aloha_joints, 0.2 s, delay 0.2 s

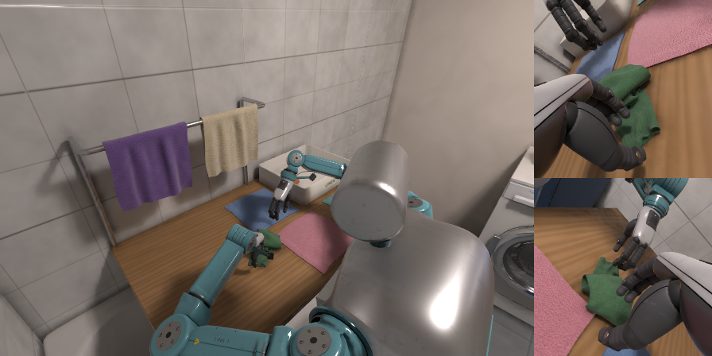R joints 87 48 -62 86 114 -81 -59, 538 -195 103, -1 10 -100, -9 99 10, 48, tips 15 15 124, 21 78 125, 4 78 125. L joints 81 28 -72 111 60 -66 19, 493 -9 44, 2 -3 -100, -49 87 -4, 43, tips 15 -18 124, 21 -76 125, 4 -76 125. Torso joints 184. Base. Camera 30 456 762, 57 -64 -51, -75 -66 -1
[1.408, 0.482, -1.251, 1.940, 1.054, -1.156, 0.329, 0.45, 0.015, -0.018, 0.124, 0.021, -0.076, 0.125, 0.004, -0.076, 0.125, 1.513, 0.832, -1.084, 1.507, 1.983, -1.422, -1.030, 0.50, 0.015, 0.015, 0.124, 0.021, 0.078, 0.125, 0.004, 0.078, 0.125, 0.184, 0.000, 0.000, 0.000]

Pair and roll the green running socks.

[1.384, 0.411, -1.279, 1.825, 1.049, -1.105, 0.255, 0.46, 0.015, -0.018, 0.124, 0.021, -0.077, 0.125, 0.004, -0.076, 0.125, 1.493, 0.949, -1.053, 1.629, 1.992, -1.371, -0.923, 0.52, 0.015, 0.014, 0.125, 0.021, 0.080, 0.125, 0.004, 0.079, 0.125, 0.185, 0.000, 0.000, 0.000]
